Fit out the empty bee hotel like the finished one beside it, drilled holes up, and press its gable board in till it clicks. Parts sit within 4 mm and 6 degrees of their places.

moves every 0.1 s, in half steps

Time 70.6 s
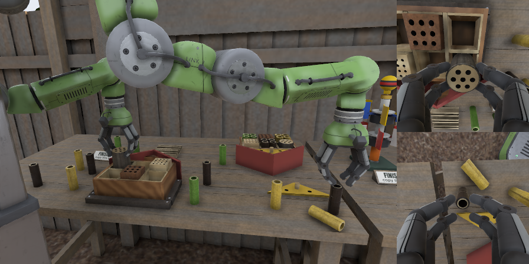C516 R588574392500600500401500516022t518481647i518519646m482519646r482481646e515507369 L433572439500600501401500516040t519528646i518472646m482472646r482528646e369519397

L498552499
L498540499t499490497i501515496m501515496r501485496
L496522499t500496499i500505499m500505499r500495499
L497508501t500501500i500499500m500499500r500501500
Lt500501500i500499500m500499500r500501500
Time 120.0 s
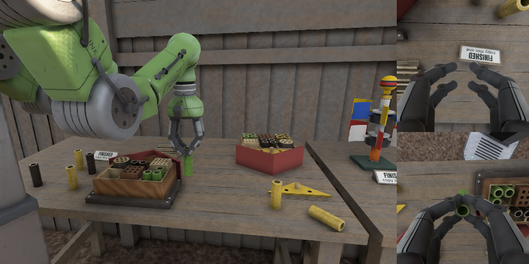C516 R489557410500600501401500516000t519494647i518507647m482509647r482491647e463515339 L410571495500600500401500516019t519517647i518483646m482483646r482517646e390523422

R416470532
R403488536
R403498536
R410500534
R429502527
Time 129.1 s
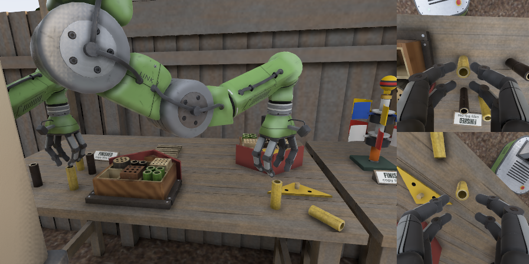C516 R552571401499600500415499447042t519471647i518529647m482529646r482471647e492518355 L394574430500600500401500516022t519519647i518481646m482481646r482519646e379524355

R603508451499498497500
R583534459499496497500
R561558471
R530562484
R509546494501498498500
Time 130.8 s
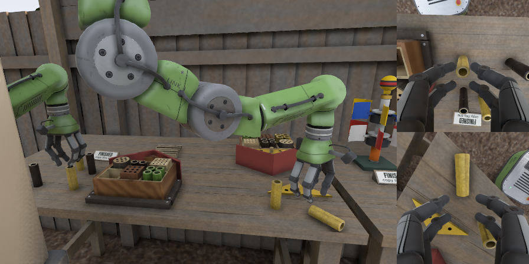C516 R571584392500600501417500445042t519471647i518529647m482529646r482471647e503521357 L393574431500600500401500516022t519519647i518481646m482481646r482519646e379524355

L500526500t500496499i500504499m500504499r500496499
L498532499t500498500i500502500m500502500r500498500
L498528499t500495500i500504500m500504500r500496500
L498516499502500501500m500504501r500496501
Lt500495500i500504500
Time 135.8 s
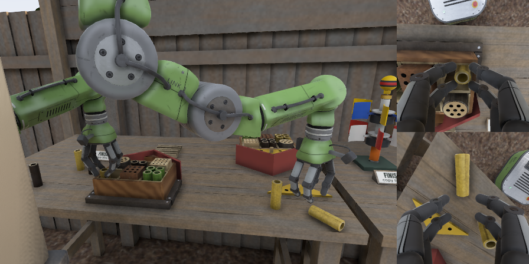C516 R571584392500600501417500445042t519471647i518529647m482529646r482471647e503521357 L426578419500600502401500516019t518517647i518482647m482483647r482518647e386522353

R497528501e501502503 L494470501t500502500i500499500m500498500r500501500
R496542499500502500500 L483464518
R498548499 L469468539
R497540498 L452482561
R498526499t500503500i500498500m500498500r500503500 L442492576
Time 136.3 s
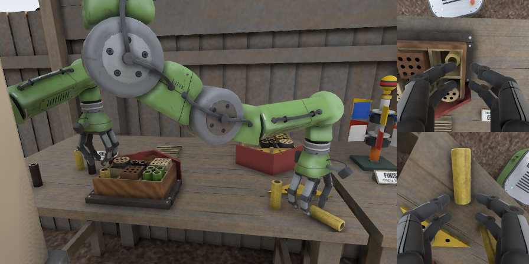C516 R571594393499600500416499446042t519471647i518529647m482529646r482471647e503523358 L421571427500600502401500516022t518519647i518481647m482481647r482519647e386518357

Rt500505500i500495500m500495500r500505500 L438498581499500502500m500500499
R498502499t500505500r500505500 L437498583
Rt500505500i500495500m500495500r500505500 L437498583500500500500
Rt500505500i500495500m500495500r500505500 L435498582
Rt500505500i500495500m500495500r500505500 L439498577e490490565
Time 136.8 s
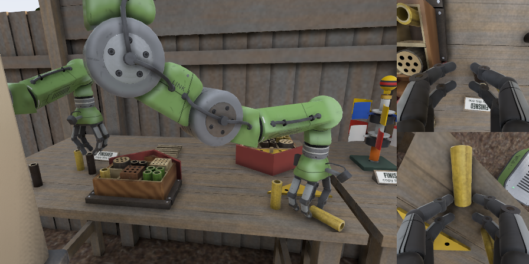C516 R571595393500600500416500446029t519478647i518523647m482523646r482478647e503523357 L405571448500600500401500516022t518519647i518481647m482481646r482519647e385515374

Rt500505500i500495500m500495500r500505500e502498501 L446502570e489492560
Rt500501500i500499500m500495500r500505500 L460510548
Ri500501500m500495500r500505500 L478516526
Rm500495500r500505500 L491518506
Rm500495500r500505500
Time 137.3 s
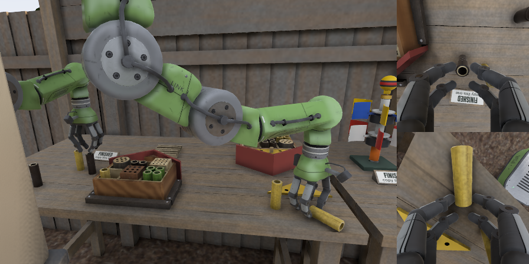C516 R571595393500600500416500446027t519480647i518523647m482516646r482485647e503523357 L396574460500600500401500516022t518519647i518481647m482481646r482519647e384514383

Rm500495500r500506500
Rm500495500r500506500
Rm500495500r500506500
Rm500495500r500506500
R498496499m500495500
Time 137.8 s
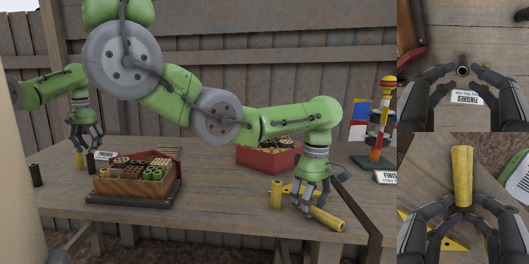C516 R571595393500600500416500446027t519480647i518523647m482509647r482493647e503523357 L396574460500600500401500516022t518519647i518481647m482481646r482519647e384514383

R499486497t500502499i500497499m500499499r500502499
R499474497m500499499
R498468496t500503499i500496499m500499499r500502498
R499466494r500502499
R501468496
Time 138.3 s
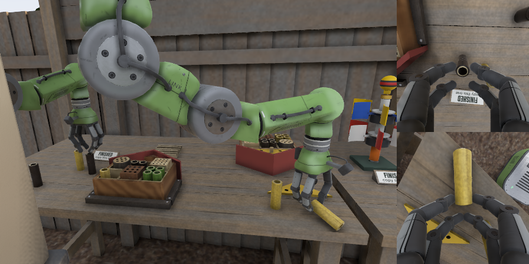C516 R571590392500600500416500446025t519481646i518522647m482508646r482494646e503522357 L397574460500600500401500516022t518519647i518481647m482481646r482519647e384514383

R502470494t500502500
R502474494
R502474494
R503476492
R504478491
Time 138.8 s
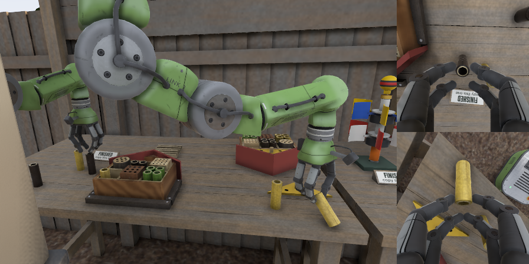C516 R572583391500600500416500446025t519481647i518522647m482508646r482494646e503520357 L397574460500600500401500516022t518519647i518481647m482481646r482519647e384514383

R504484491
R505486489
R506490487
R503492488
R501496491
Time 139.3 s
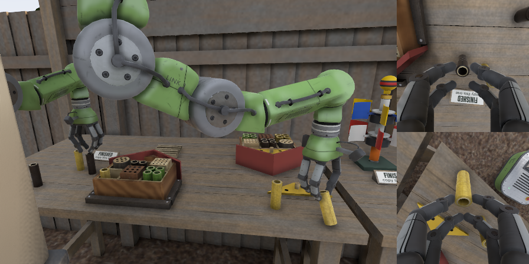C516 R574581389500600500416500446025t519481647i518522647m482508646r482494646e504518356 L397574460500600500401500516022t518519647i518481647m482481646r482519647e384514383

hold
hold
hold
R498502499
R499506497
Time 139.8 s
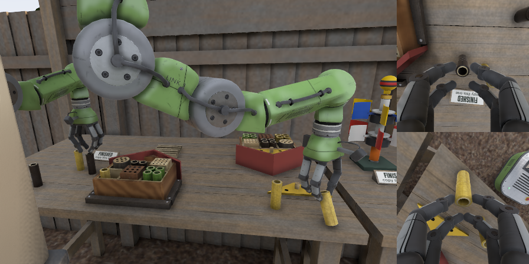C516 R574581389500600500416500446025t519481647i518522647m482508646r482494646e504519356 L396574460500600500401500516022t518519647i518481647m482481646r482519647e384514383

R502506494
R503500488
R506496484
R508496484
R508498484
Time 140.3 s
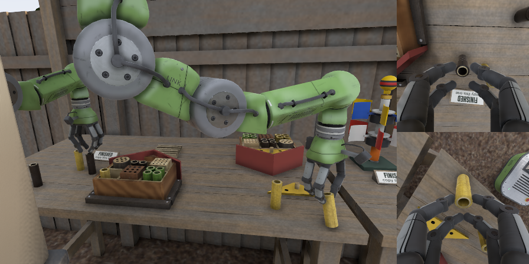C516 R575581386500600500416500446025t519481647i518522647m482508646r482494646e505519356 L396574460500600500401500516022t518519647i518481647m482481646r482519647e384514383

R507498486
R506498484
R506500484
R506500484
R507500486
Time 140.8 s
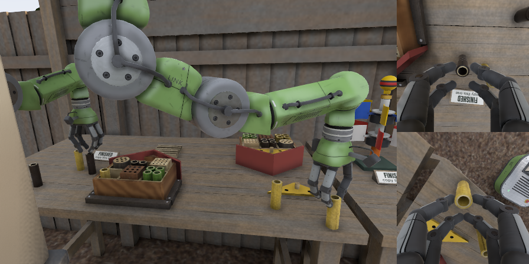C516 R577581383500600500416500446025t519481647i518522647m482508646r482494646e506518355 L396574460500600500401500516022t518519647i518481647m482481646r482519647e384514383

hold
Ri500498500
Rt500501500i500499500m500499500r500501500
Rt500499500i500501500m500501500r500499500
Rt500498500i500501500m500502500r500498500
Rt500497500i500502500m500503500r500498500
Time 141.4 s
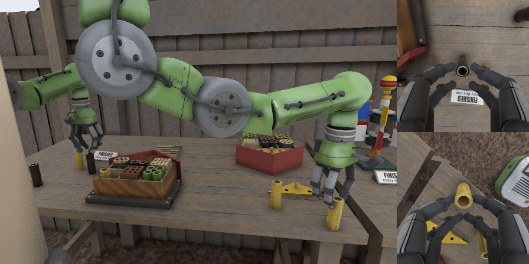C516 R578582382500600500416500446027t519480647i518523647m482509647r482493647e506518354 L396574460500600500401500516022t518519647i518481647m482481646r482519647e384514383

Rt500497500i500503500m500503500r500497500
Rt500495500i500506500m500510500r500490500
Rt500490500i500511500m500517500r500480500
Rt500492500i500509500m500516500r500481500
Rt500497499i500504499m500511500r500487500
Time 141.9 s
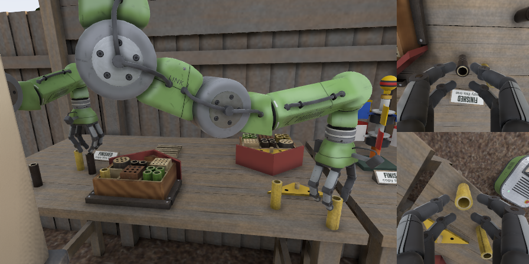C516 R578582382500600500416500446047t519470647i518533647m482524647r482477647e506518354 L397574460500600500401500516022t518519647i518481647m482481646r482519647e384514383

Ri500499500
Ri500497500
Ri500496500
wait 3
R499496497
R500482493
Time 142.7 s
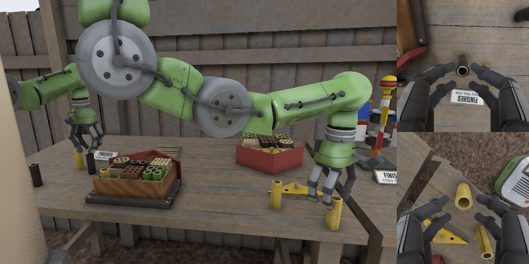C516 R578582382500600500416500446043t519471646i518529647m482529647r482471647e506518354 L397574460500600500401500516022t518519647i518481647m482481646r482519647e384514383

R503468488t500502500i500497500m500497500r500503500
R508462481t500504500i500495500m500495500r500505500
R510466475i500495500m500495500r500505500
R505478482t500504500i500496500m500496500r500504500
R501490491t500501500
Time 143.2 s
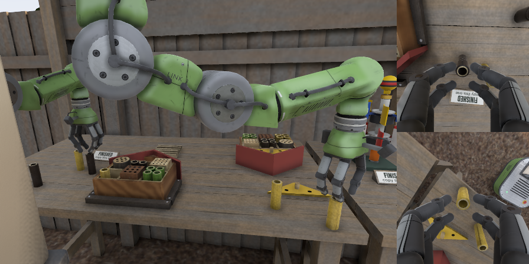C516 R580574378500600501416500446034t519475646i518524647m482524647r482476647e507516353 L396574459500600500401500516022t518519647i518481647m482481646r482519647e384514383

hold
Rt500501500i500498500m500499500r500502500
R498500499t500502500i500496499m500496499r500504499 L497498498
R497512501t500504500i500495500m500495500r500505500 L492486497
R496524502t500504500i500495500r500505500 L482476495
R496530499t500504500m500496500r500504500 L455480492
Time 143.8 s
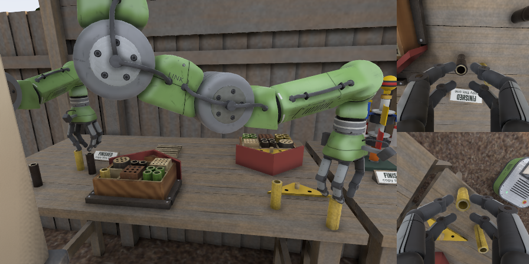C516 R580577378499600500416500446024t519479646i518519646m482519646r482481646e507516354 L395572459500600501401500516022t518519647i518481647m482481646r482519647e383514383

R498526499t500504500i500495500m500495500r500505500 L427492490
R497514498t500504500i500495500r500505500 L411500489
Rt500504500i500495500m500496500r500504500 L413498490
Rt500504500i500495500m500495500r500505500 L432500490
R499498497498500499500t500504500i500495500r500505500 L455498492
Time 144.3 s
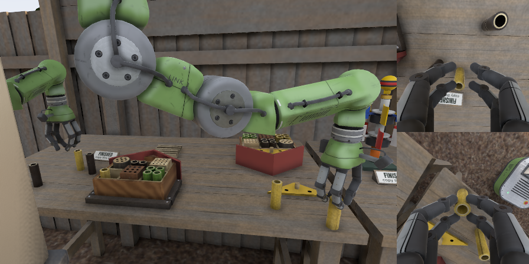C516 R580580378500600500416500446012t519485646i518512647m482513646r482488646e507518353 L376571457500600501401500516022t518519647i518481647m482481646r482519647e376515380

Rt500504500i500495500m500495500r500505500 L477500494
Rt500504500i500495500m500495500r500505500
Rt500504500i500495500m500495500r500505500
R498498499t499500500i500498499m500499499r500502499
R498496499t500502499i500495498m500496498r500505498
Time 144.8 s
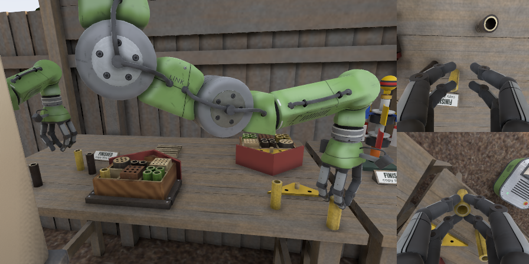C516 R580580378500600499416500446004t518489647i518509647m482508647r482492647e507518354 L373571457500600501401500516022t518519647i518481647m482481646r482519647e375515380

R498480499500504500500i500495497
R498456499501510498500t500504499i500494498m500495499r500506498
R498430499501512498500i500495498
R496412499500512500500
R484408509499512502500
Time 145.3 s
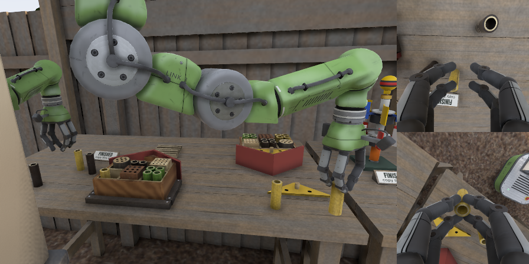C516 R580568378501600500412501452002t519490646i518508647m482508647r482493647e507514354 L373571457500600500401500516022t518519647i518481647m482481646r482519647e375515380

R471414522499512502500
R445438543502512501500
R423462561502512501500
R408482573499512502500
R405492576499512502500
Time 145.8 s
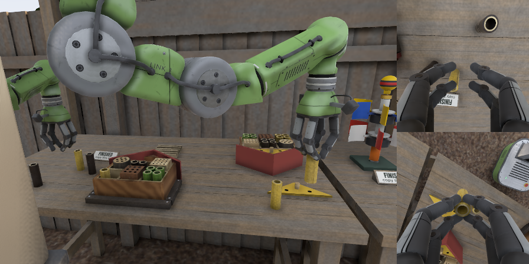C516 R565554390501600500407501462002t519490646i518508647m482508647r482493647e499510356 L373571457500600500401500516022t518519647i518481647m482481646r482519647e375515380

R405500576501512503500
R407500575501512503500
R407500575502512501500
R405500574502512501500
R403500570502512501500
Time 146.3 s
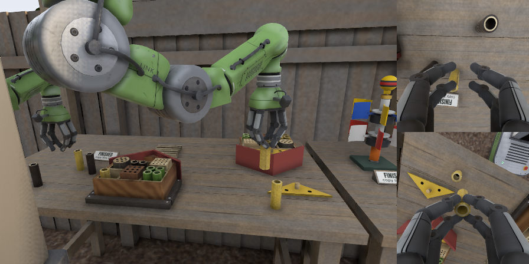C516 R542554410501600500404501472002t519490646i518508647m482508647r482493647e489513358 L373571457500600500401500516022t518519647i518481647m482481646r482519647e375515380

R399500565501512503500e473498508
R394500557499512502500e472494503 Le499504504
R390498549502512501500e473496501
R386500541502512501500e472500498
R387496540502512501500e477500502
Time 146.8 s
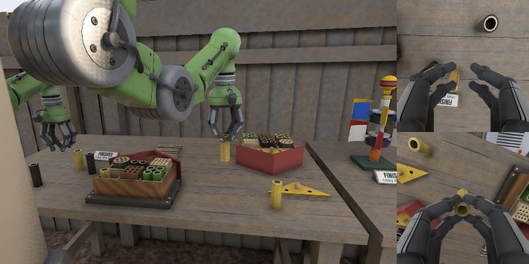C516 R515554425501600500401501483002t519490646i518508647m482508647r482493647e482513358 L373571457500600500401500516022t518519647i518481647m482481646r482519647e375516380

R386500537501512503500e480502508
R386500537501512503500e481500511
R386498534502512501500e481500514
R386500527502512501500
R381500512501512503500
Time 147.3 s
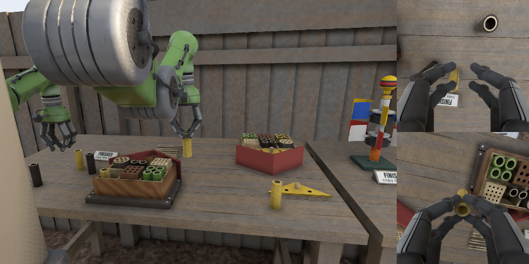C516 R486554434501600500400501494002t519490646i518508647m482508647r482493647e477513360 L373571457500600500401500516022t518519647i518481647m482481646r482519647e375516380

R381498497501512503500e478498497
R383498477501512503500e478498486
R386500462499512502500
R389500454500512500500
R391500454502512501500
